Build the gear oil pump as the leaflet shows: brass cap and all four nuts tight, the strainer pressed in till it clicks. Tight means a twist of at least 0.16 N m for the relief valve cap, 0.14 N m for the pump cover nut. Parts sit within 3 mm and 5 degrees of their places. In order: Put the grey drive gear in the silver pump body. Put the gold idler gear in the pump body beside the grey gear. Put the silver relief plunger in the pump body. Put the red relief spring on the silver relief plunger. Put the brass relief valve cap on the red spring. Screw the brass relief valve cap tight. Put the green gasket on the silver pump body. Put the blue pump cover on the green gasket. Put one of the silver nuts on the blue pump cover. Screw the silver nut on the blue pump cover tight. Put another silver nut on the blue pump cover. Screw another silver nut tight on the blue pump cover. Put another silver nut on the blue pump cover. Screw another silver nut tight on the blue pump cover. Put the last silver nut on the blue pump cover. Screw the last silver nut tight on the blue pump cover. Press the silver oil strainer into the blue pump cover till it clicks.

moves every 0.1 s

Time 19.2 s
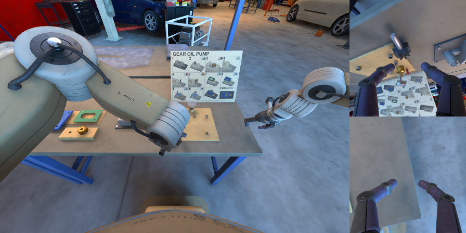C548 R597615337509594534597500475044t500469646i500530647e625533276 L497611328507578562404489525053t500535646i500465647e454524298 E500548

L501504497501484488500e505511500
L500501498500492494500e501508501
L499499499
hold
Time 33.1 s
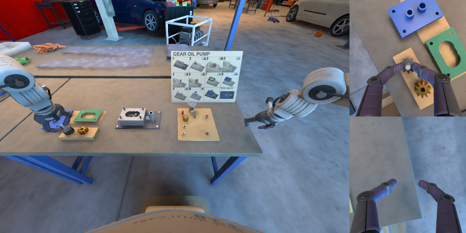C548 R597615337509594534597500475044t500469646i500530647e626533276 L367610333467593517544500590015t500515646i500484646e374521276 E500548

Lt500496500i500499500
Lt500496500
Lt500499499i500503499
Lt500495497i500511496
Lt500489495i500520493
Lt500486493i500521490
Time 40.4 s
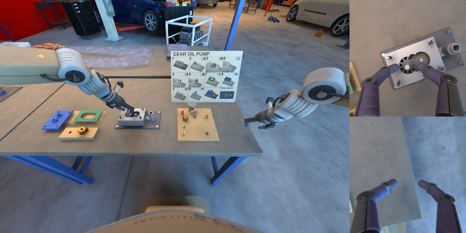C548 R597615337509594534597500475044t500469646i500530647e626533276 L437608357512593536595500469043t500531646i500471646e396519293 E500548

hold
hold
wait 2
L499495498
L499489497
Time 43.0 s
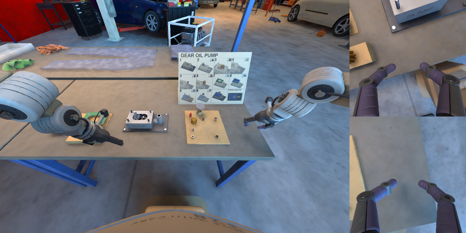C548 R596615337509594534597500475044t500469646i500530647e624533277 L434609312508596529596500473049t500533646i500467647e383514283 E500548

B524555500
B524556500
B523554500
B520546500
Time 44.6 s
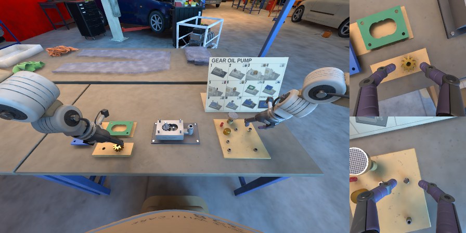C548 R597615337509594534597500475044t500469646i500530647e626533276 L435609312508595529596500473049t500533646i500467647e384514283 E500548

L501509499
L501512499
L500513499
L500511499
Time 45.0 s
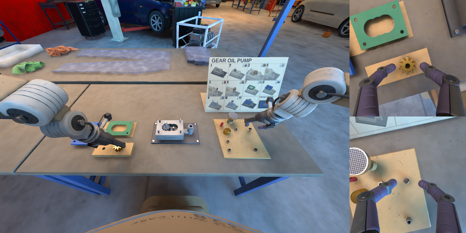C548 R597615337509594534597500475044t500469646i500530647e626533276 L436613312508596528596500473049t500533646i500467647e385518286 E500548

L500508498e498514503
L500505498e495513501
hold
L499499500
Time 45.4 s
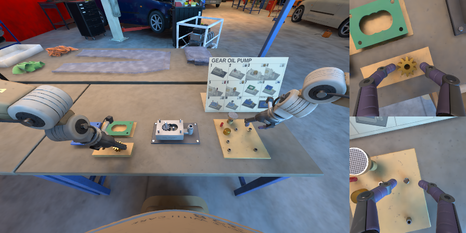C548 R597615337509594534597500475044t500469646i500530647e626533276 L436617311508596528596500473049t500533646i500467647e384522286 E500548

hold
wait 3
Lt500495500i500505500
hold
Lt500495500i500505500
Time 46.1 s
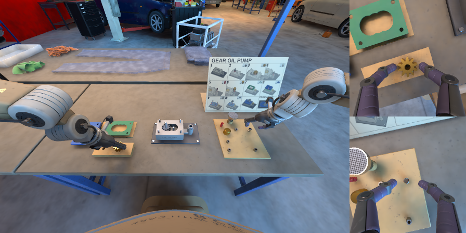C548 R597615337509594534597500475044t500469646i500530647e626533276 L436617312508596529596500473043t500530646i500470647e384522286 E500548

Lt500495500i500505500
Lt500495500i500505500
Lt500495500i500505500
Lt500499500i500505500
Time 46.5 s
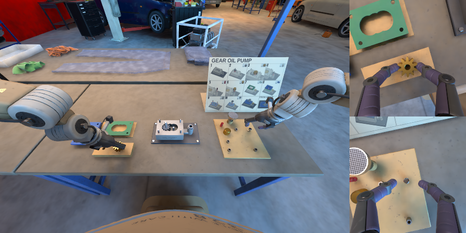C548 R597615337509594534597500475044t500469646i500530647e626533276 L436617312508596529596500473033t500525646i500476647e384522286 E500548

Lt500497499i500504499
L500499499t500493498i500509497
Lt500489496i500514495
Li500514495
Lt500493498i500510497
Lt500495499i500507498
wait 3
L500496499
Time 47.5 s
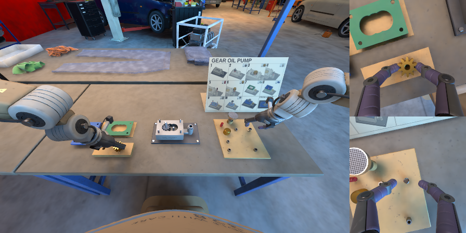C548 R597615337509594534597500475044t500469646i500530647e626533276 L436617312508596529596500473031t500524646i500476646e384522286 E500548

L500492499
L499482499
L499469499
L502459499500501500500t500494498i500510497
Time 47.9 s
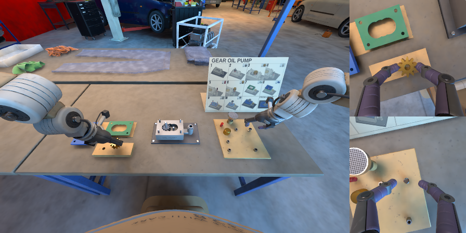C548 R597615337509594534597500475044t500469646i500530647e626533276 L436607312508595529596500473031t500524646i500476646e383517284 E500548

L506454501500503500500t500492498i500511497
L514461504499507501500t500491497i500513496
L527473510498512501500t500490497i500514496
L538485515498516501500t500489497i500516495e531487516
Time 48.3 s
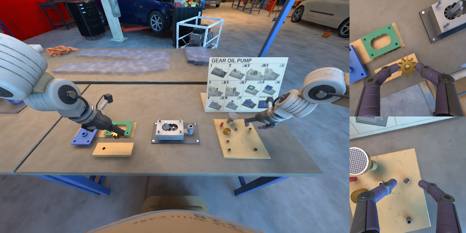C548 R597615337509594534597500475044t500469646i500530647e626533276 L444593315511596526592500460030t500523646i500476646e387507282 E500548

L545493517499520501500i500517495
L549497518499522500500
L550499518499522500500
L549499519500523499500t500489496
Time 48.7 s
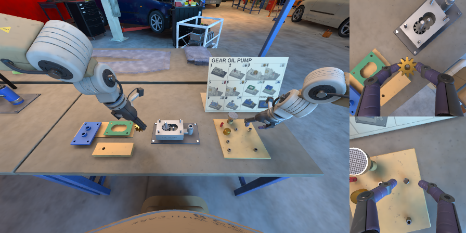C548 R597615337509594534597500475044t500469646i500530647e625533276 L466593323517597519574500433030t500523646i500477646e404506291 E500548

L549498519501523498500
L549498519501522498500
L550498519501522498500
L543503516502520498500
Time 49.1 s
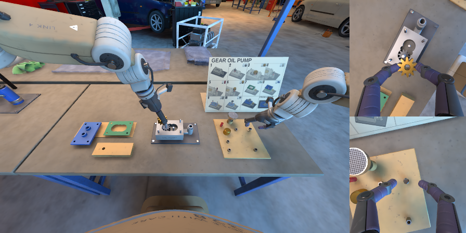C548 R597615337509594534597500475044t500469646i500530647e625533276 L488593332524596512547499412029t500523646i500476646e422508297 E500548

L535510513503517498500
L523519509502511498500
L510527504501505498500
L502527501
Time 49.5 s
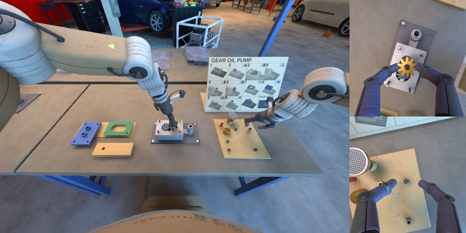C548 R597615337509594534597500475044t500469646i500530647e625533276 L497601335527596509534499406029t500523646i500476646e433515300 E500548

L499520500
L498512499
hold
hold
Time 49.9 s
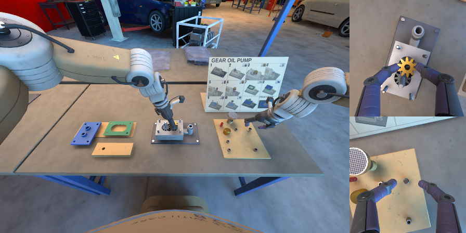C548 R597615337509594534597500475044t500469646i500530647e625533276 L497608335528596510534500406029t500523646i500476646e433519301 E500548

hold
L499498499
hold
L498498499
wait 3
L499499499
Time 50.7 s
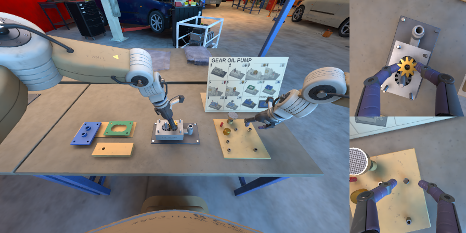C548 R597615337509594534597500475044t500469646i500530647e625533276 L497608335528596510534500406029t500523646i500476646e433519301 E500548

L499501499
L498501499
L498501499
L499502498
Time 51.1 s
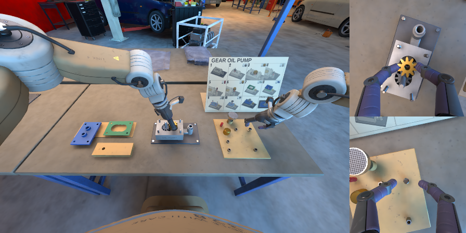C548 R597615337509594534597500475044t500469646i500530647e625533276 L497609335528596510534500406029t500523646i500476646e433520301 E500548

L499502498
L499503499
L499503499
L499503499
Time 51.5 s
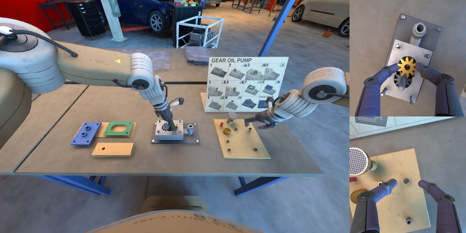C548 R597615337509594534597500475044t500469646i500530647e625533276 L497611335528596510534500406029t500523646i500476646e433521301 E500548

L499502499
hold
hold
hold
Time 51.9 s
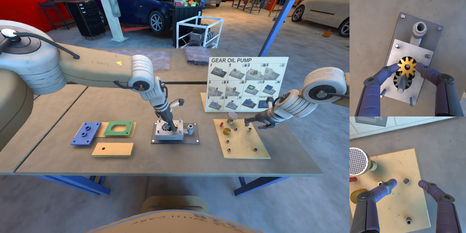C548 R597615337509594534597500475044t500469646i500530647e625533276 L497612335528596510534500406029t500523646i500476646e433522302 E500548

R499502500t500510500i500495500 Lt500495499i500509498
R498505500 Lt500501500i500501500
R498509500t500505500i500495500 Lt500502500i500498500
R499512500t500503500i500495500 Lt500504500i500496500
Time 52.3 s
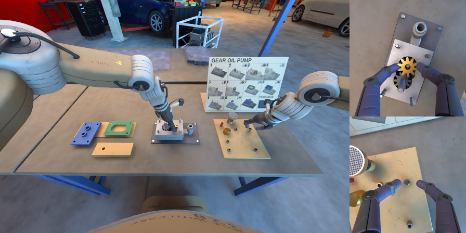C548 R596619337509594534597500475031t500478646i500525647e625534277 L497612335528596510534500406033t500525646i500475647e433522302 E500548

R499510500i500495500 Lt500510500i500489500
R499506499t500507498i500491497 Li500491500
Rt500501500i500497500
hold
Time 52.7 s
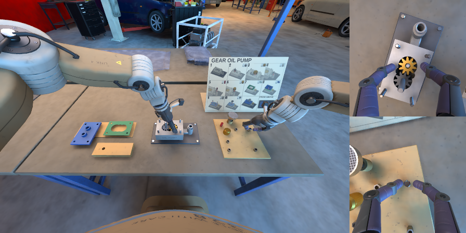C548 R596621337509594534597500475020t500482645i500518645e624536277 L497612335528596510534500406051t500534646i500467647e433522302 E500548

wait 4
R499498498
R498497498
hold
hold
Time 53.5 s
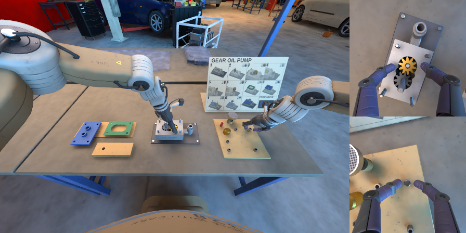C548 R596621337509594534597500475024t500480646i500520647e624536277 L497612335528596510534500406052t500535646i500466647e433522302 E500548

hold
Rt500505500i500495500 L499492498t500509500i500491500
L498483498t500521500i500479500
Rt500505500i500495500 L494474499499496499500t500522500i500478500
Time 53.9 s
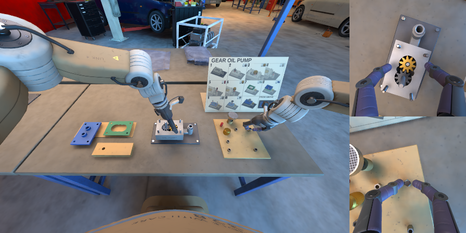C548 R596621337509594534597500475016t500484646i500516647e624536277 L496607335528595510535500406077t500548647i500454647e433520301 E500548

Rt500505500i500495500 L489468500497490498500
Rt500505500i500495500 L478475501492478497500
R498497499t500502500i500494500 L467484502488466496500
R497494499t500503498i500494497 L459492502485459495500
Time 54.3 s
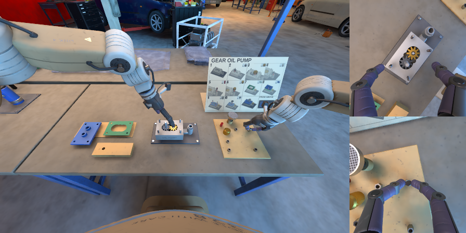C548 R596621337509594534597500475011t500486647i500514648e624536277 L485598337529595509568486428098t500558646i500443647e423515300 E500548

R494489499t500507496i500488494 L456498503484455495500
R484481498t500512495i500484492 L454499503483453496500e466507495
R472474498500499500500t500511495 L454499502483453496500
R462470497500498500500e478476519 L454499503483453496500
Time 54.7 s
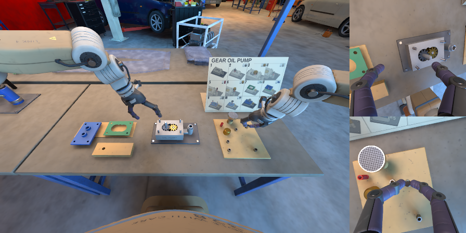C548 R587612337508593535597501476009t500487646i500512646e622532280 L465598338531595506595469497098t500558646i500443647e406519297 E500548

R454469497e468465523 L453499503482452496500
R452474498499499499500e461463523 L455499502482454496500
R449480498499498500500e457470522 L454500503482453497500
R447489497500498500500e453478521 L455499503482454498500
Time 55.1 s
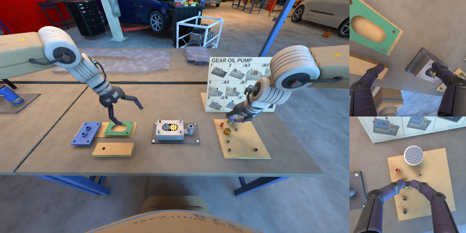C548 R566603336508594535598500478009t500487645i500512646e607518289 L446598340533594503569473567098t500558646i500443647e394523293 E500548

R445495497500498500500e451486520 L456499502481455498500
R445498497500498500500e451495518 L458501502482457498500e491500494
R445499497500498500500e450500515 L461504502483459499500e493497496
R446500497500498501500e451502512 L470513502487469500500e498504499
